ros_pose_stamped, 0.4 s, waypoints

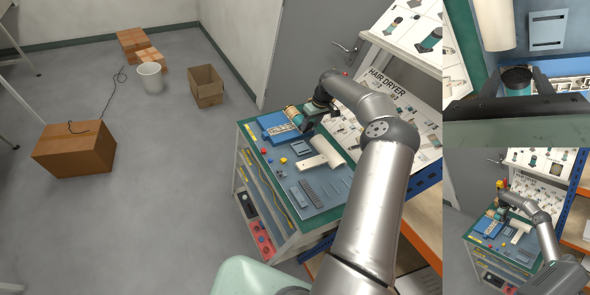R 736 63 900, 0 0 -100, -68 74 0, 58. Camera 2 179 1546, 58 24 -78, 38 -92 0
pose: {position: {x: 0.7359, y: 0.0630, z: 0.9001}, orientation: {x: 0.364, y: -0.931, z: 0.001, w: 0.001}}
gripper: {position: 0.0576}

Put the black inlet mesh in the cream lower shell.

pose: {position: {x: 0.7359, y: 0.0631, z: 0.8950}, orientation: {x: 0.364, y: -0.931, z: 0.001, w: 0.001}}
gripper: {position: 0.0538}
